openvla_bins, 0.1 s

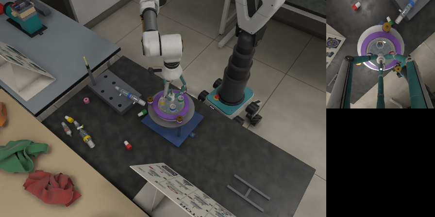R 38 -55 1145, 3 56 83, 46 -74 49, 20, tips 0 -16 198, 14 10 198, -13 8 198. Base. Camera 1130, -2 -57 -82

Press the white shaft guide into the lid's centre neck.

128 128 128 128 128 128 24 128 128 128 128 128 128 128 128 128 128 128 128
